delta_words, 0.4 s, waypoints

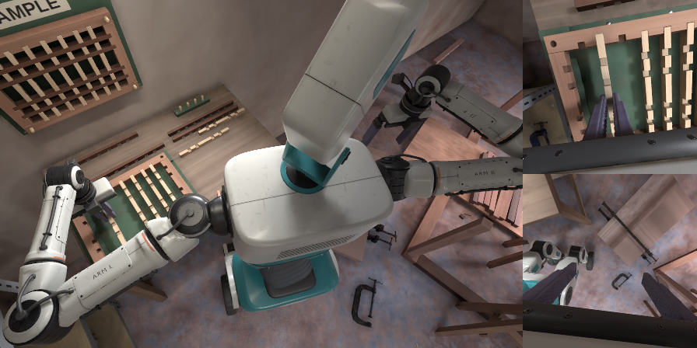R 453 690 512, 0 100 0, 97 0 24, 128. L -414 868 299, 0 100 0, 79 0 61, 11. Base. Camera 1729, 8 87 48, 100 -9 0

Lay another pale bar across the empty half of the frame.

R right 0 L right 1 down 2 near 2 ccw 1 close 11 B500500500
